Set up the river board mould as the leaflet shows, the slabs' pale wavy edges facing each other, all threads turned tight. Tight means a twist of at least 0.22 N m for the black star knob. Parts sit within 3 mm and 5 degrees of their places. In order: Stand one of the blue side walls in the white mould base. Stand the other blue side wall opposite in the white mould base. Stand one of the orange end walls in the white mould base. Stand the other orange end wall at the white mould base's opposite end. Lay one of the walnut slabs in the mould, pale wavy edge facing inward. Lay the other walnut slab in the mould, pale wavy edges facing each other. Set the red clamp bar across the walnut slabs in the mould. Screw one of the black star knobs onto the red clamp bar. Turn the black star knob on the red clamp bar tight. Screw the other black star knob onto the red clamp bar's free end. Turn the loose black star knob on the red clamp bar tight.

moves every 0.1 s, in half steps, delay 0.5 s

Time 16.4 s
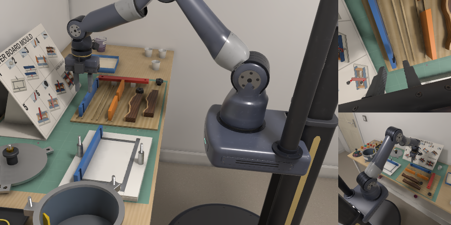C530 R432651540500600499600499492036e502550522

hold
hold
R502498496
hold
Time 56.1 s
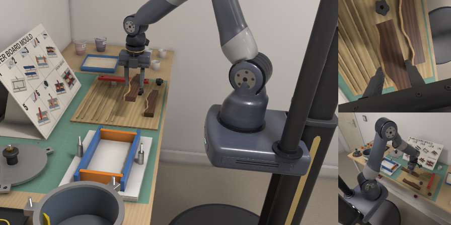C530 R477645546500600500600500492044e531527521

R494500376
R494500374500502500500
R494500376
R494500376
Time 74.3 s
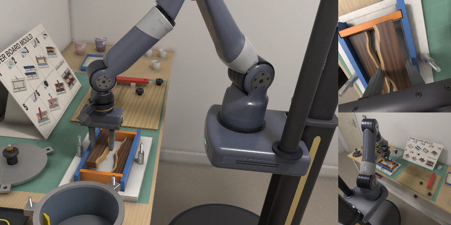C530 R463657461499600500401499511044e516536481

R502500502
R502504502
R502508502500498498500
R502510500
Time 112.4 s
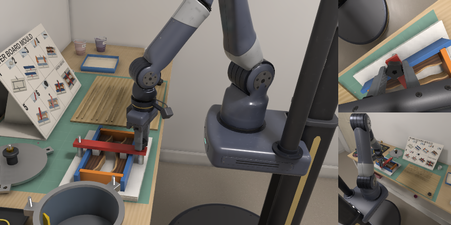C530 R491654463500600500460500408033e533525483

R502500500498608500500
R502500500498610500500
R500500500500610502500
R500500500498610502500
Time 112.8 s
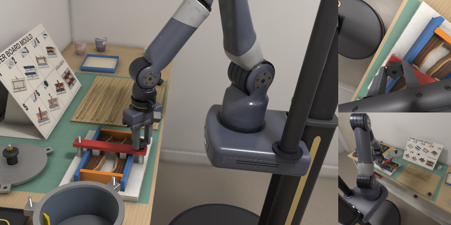C530 R491654463500600500414500448033e533525483

R500500500498610502500
R500500500500608502500
R500500500500610502500
R500500500498610502500
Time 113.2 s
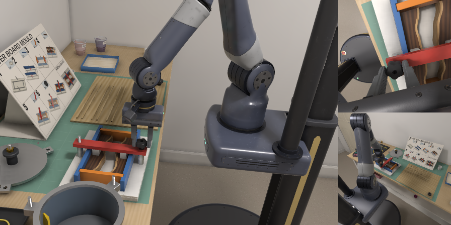C530 R491654463500600500404500528033e533525483

R500500500500610502500
R500500500500608502500
R500500500500584502500
R500500500500556502500
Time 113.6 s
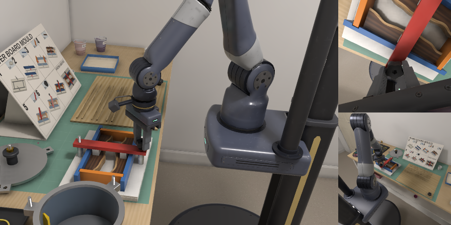C530 R491654463500600500455500590033e533525483

R500500500500540502500
R500500500500536500500
R500500500500536500500
R500500500500538502500
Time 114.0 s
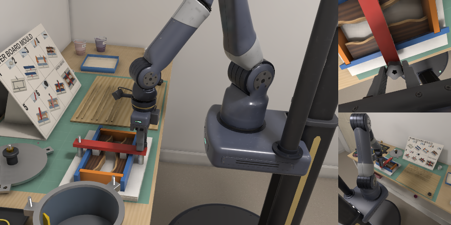C530 R491654463500600500534500594033e533525483

R500500500500560502500
R500500500500590500500
R500500500498604500500
R500500502498610502500
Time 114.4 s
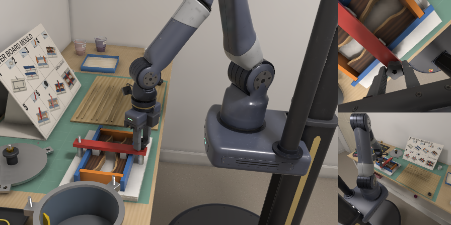C530 R491654463500600500561500579033e533525483

R500500502500610502500
R500500502500610502500
R500500502500592502500
R500500502500570502500
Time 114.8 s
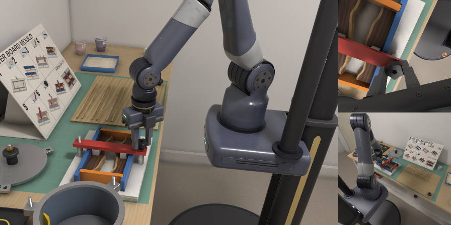C530 R491654463500600500593500536033e533525483

R500500502500542502500
hold
hold
R500500502500500502510
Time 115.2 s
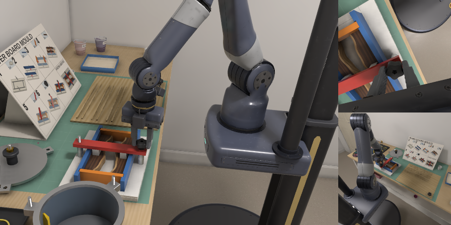C530 R491654463500600500590500457033e533525483

hold
hold
hold
R500498500500498500500
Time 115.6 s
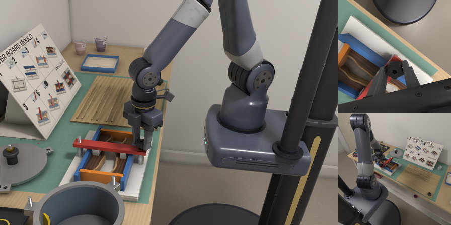C530 R491654463500600500576500435033e533525483

R500498500500478500500
R500498502500452500500
R502500502500422500500
R502500502500400500500
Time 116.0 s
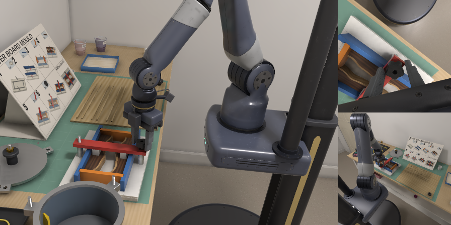C530 R491654463500600500576500435043e533525483

R500500502500388500500
R500498502500386500500
R500498500500384500500
R502498500500384500500
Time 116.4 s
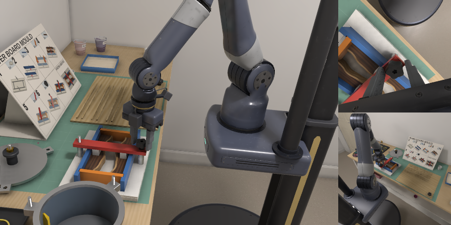C530 R491654463500600501590500457043e533525483

R502500502500384500500
R502500502500386500500
R500500502500386500500
R500498502500386500500
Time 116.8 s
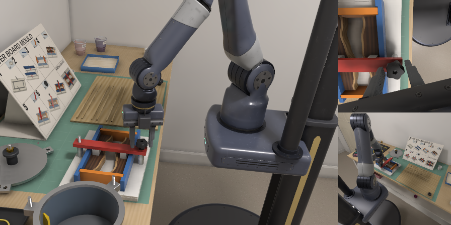C530 R491654463499600500592500538043e533525483

R502498502502386500500
R502498500502386500500
R500500500500386500500
R500500502500386500500
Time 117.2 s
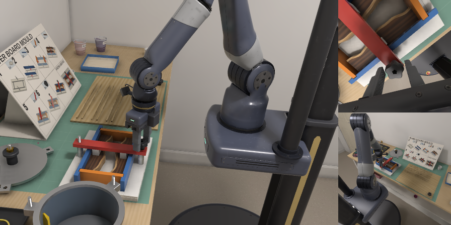C530 R491654463499600500530500596043e533525483

R502500502500386500500
R502498502500386500500
R500498502500386500500
R500498502500384500500
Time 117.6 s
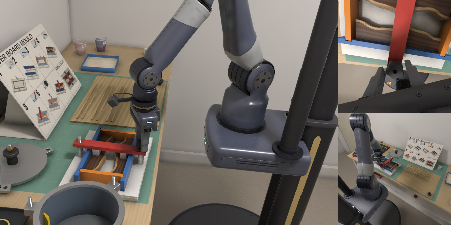C530 R491654462500600500446500584043e533525483

R500500502502384500500
R500500502502386502500
R502500502500398500500
R502498502500412500500
